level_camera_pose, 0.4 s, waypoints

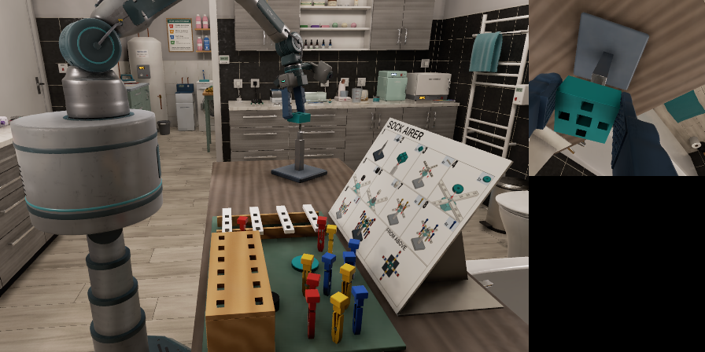R 130 197 1320, 17 97 -18, 74 0 68, 57. Base. Camera 413, 0 31 95, 100 1 0
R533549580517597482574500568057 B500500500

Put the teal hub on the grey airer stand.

R533551578518596481573500568048
